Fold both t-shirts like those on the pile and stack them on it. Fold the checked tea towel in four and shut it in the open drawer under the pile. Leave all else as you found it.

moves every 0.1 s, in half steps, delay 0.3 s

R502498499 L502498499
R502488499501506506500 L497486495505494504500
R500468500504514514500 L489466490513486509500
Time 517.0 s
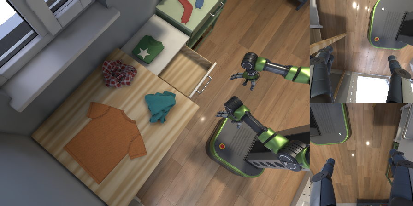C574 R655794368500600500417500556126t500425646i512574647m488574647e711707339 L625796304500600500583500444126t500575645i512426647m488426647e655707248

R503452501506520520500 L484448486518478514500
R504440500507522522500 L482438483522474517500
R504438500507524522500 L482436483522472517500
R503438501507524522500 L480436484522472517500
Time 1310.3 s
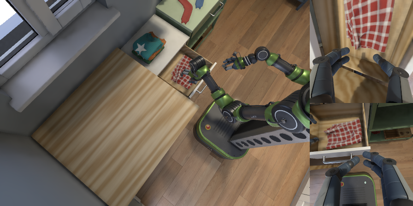C574 R627788399455582536562500578007t500487645i512511647m488511647e736741347 L565807383470592524572539443056t500537646i512464647m488464646e615749306

B536500500
B527500500
B512500500
hold
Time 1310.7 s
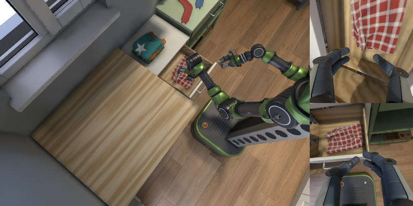C574 R621788403455581536562500578007t500487645i512511647m488511647e730741352 L559806387469592525572539443056t500537646i512464647m488464646e609749311

hold
hold
hold
L493506504
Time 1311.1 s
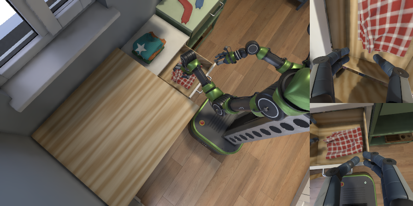C574 R615788408455582536562500578007t500487645i512511647m488511647e724741356 L553807392470592524572539443056t500537646i512464647m488464646e603750315

hold
hold
hold
hold
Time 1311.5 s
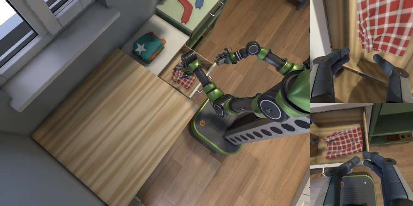C574 R615788408455582536562500578007t500487645i512511647m488511647e724741356 L553807392470592524573539443056t500537646i512464647m488464646e603749315

hold
hold
L500500500
L502508499498500497500
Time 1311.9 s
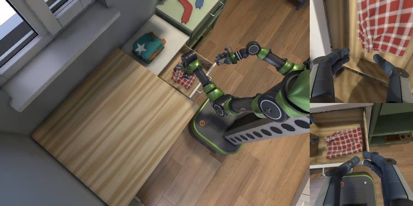C574 R615788408455582536562500578007t500487645i512511647m488511647e724741356 L553807392470592524572539443056t500537646i512464647m488464646e603749315

L503516501493500493500
L501524502490500488500
L501530502488500484500
L501534502487500482500
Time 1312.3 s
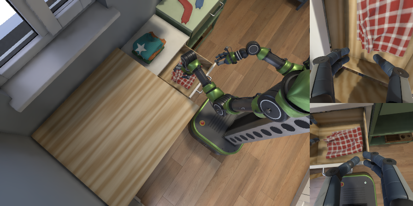C574 R615788408455582536562500578007t500487645i512511647m488511647e724741356 L553808392471593524573538443056t500537646i512464647m488464646e603749316

L501538502486500481500
L502538503485500479500
L503540501485500479500
L504538500486500481500
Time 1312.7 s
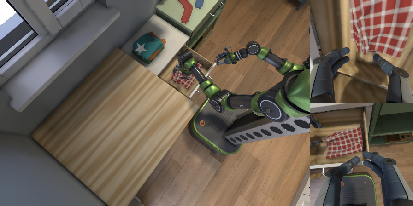C574 R615788408455582536562500578007t500487645i512511647m488511647e724741356 L553814392479597516576526440056t500537646i512464647m488464646e599747321

L506536499487500482500
L506530499488500484500
L506524499490500488500
L503514498495500492500
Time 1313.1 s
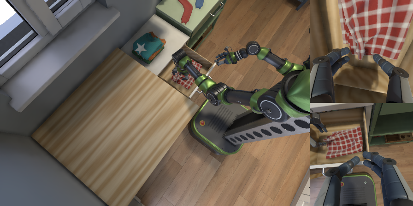C574 R615788408455582536562500578007t500487645i512511647m488511647e724741356 L554821392491599507578511439056t500537646i512464647m488464646e593743329

hold
hold
hold
hold
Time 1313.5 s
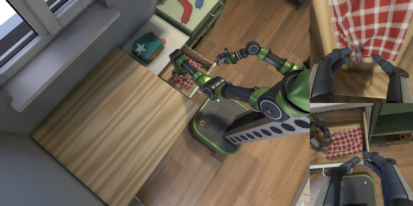C574 R615788408455582536562500578007t500487645i512511647m488511647e724741356 L555825392498600501579502438056t500537646i512464647m488464646e588738336

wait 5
L503502498
L506504494
L507504493
L507504493
L507506493
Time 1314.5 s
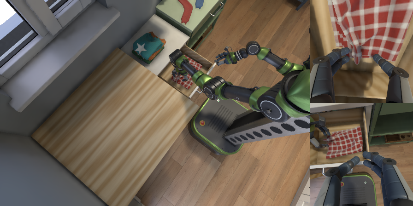C574 R615788408455582536562500578007t500487645i512511647m488511647e724741356 L555826392499600501579502438056t500537646i512464647m488464646e588738336

L507508493
L508508495
L508506495498500501500
L508506495
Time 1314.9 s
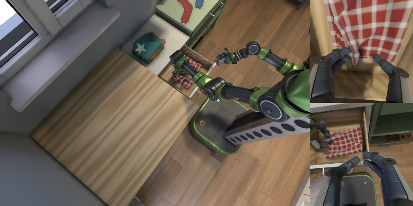C574 R615788408455582536562500578007t500487645i512511647m488511647e724741356 L556827391499600501579502438056t500537646i512464647m488464646e588739335

L507506493
L507508493
L507508493
L507508493
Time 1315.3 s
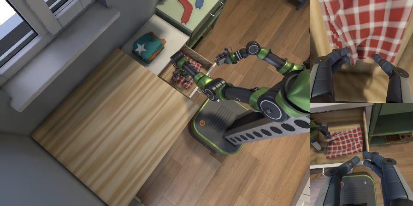C574 R615788408455582536562500578007t500487645i512511647m488511647e724741356 L557828390498600500579502438056t500537646i512464647m488464646e589739335

L507508493
L506508494
L507508496
hold
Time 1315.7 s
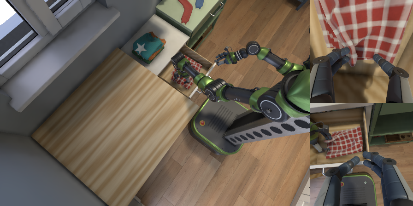C574 R615788408455582536562500578007t500487645i512511647m488511647e724741356 L558830389498600500579501438056t500537646i512464647m488464646e590740334

hold
hold
hold
L501502497
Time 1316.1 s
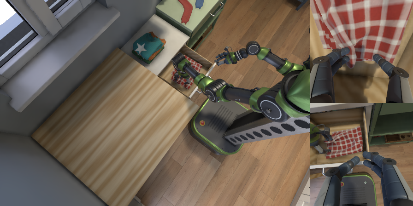C574 R615788408455582536562500578007t500487645i512511647m488511647e724741356 L559831389498600500579501438056t500537646i512464647m488464646e590740334

L501506497
L502508496
L502508499
L503506498
L502504499
L502504499
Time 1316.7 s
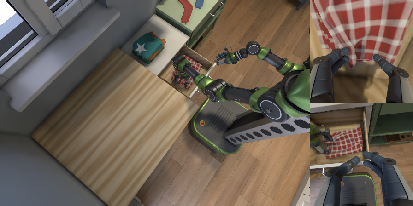C574 R615788408455582536562500578007t500487645i512511647m488511647e724741356 L559832388498600500579502438056t500537646i512464647m488464646e590740334

hold
L501504497
hold
hold
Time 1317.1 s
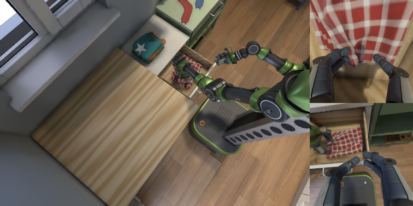C574 R615788408455582536562500578007t500487645i512511647m488511647e724741356 L560833388498600500579501438056t500537646i512464647m488464646e590739334

hold
Lt500500499
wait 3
Lt500499500
hold
hold
L502502499t500499501
L502502499501500502500i500499499
L501504497502500503500
L502504496505500504500
hold
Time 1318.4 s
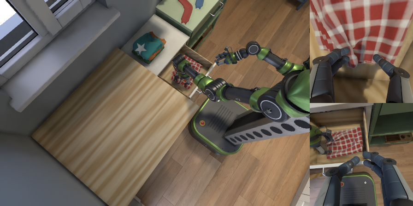C574 R615788408455582536562500578007t500487645i512511647m488511647e724741356 L560834388498600501579502438056t500537645i512464647m488464646e590739335

L501502497502500503500i500500501
hold
hold
L502502499
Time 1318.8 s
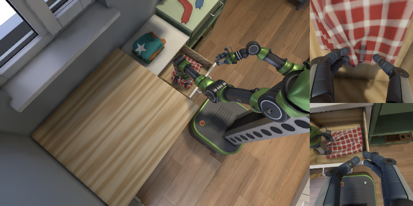C574 R615788408455582536562500578007t500487645i512511647m488511647e724741356 L560833388497600502579504438056t500537645i512463646m488464646e591740333

hold
Lt500500501
L501502497t500500501
Lt500501500
L501502497
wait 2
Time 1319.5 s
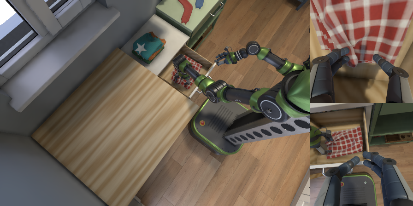C574 R615788408455582536562500578007t500487645i512511647m488511647e724741356 L560833388496600502578504438056t500537646i512464647m488464646e591741333

hold
L502502499500500500500
L502504499499500498500t500499500
L500504500498500497500
hold
L499502498t500501500
hold
